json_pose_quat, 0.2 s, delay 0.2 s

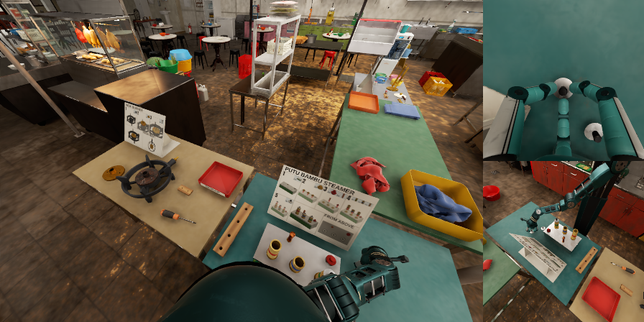R 298 -540 40, 0 -27 -96, -88 45 -13, 25, tips 0 -21 151, 17 10 152, -18 10 151. Base. Camera 110 5 870, 69 4 -72, 6 -100 0
{"arm": {"position": [0.298, -0.540, 0.040], "rotation": [0.069, 0.509, -0.850, 0.120], "gripper": 0.025, "thumb": [0.000, -0.021, 0.151], "index": [0.017, 0.010, 0.152], "middle": [-0.018, 0.010, 0.151]}, "base": [0.000, 0.000, 0.000]}

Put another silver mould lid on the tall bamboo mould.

{"arm": {"position": [0.298, -0.541, 0.033], "rotation": [0.069, 0.509, -0.849, 0.121], "gripper": 0.014, "thumb": [0.000, -0.019, 0.151], "index": [0.014, 0.008, 0.150], "middle": [-0.014, 0.008, 0.150]}}
